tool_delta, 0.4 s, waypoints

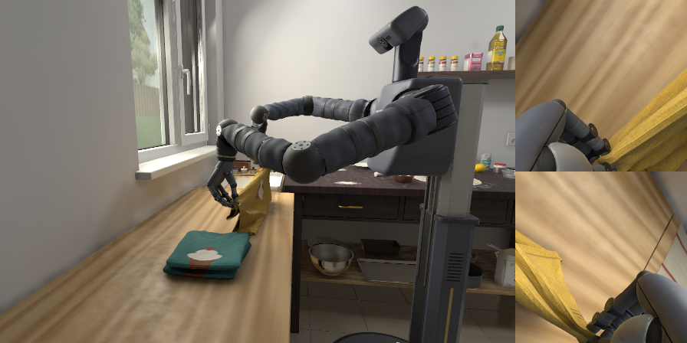R 30 187 1241, 56 80 20, -81 49 33, 0, tips 14 36 125, 21 52 126, 1 51 127, -13 47 122, -28 49 110. L -77 251 883, 45 87 -19, 81 -49 -33, 0, tips 16 -38 125, 22 -53 126, 5 -51 127, -13 -47 122, -28 -49 109. Base. Camera 1206, 0 17 99, 100 0 0

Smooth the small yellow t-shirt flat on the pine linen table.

R498492497502499501499t506541477i497474487m504487493r500500500l500501500 L501503499499500502500t505459478i497523489m500515492r500500500l500500500
